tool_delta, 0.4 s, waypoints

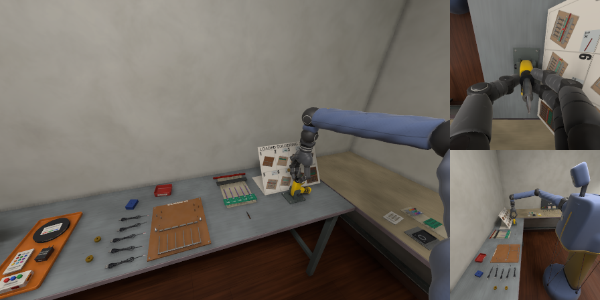R 417 573 763, 0 100 1, -24 -1 97, 17, tips 0 -20 176, 15 20 178, -15 19 178. Base. Head -16 27. Camera 1522, 0 46 89, 100 0 0

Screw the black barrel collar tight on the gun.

R502501500500500589485t500511496i500491497m500491497 B500500500
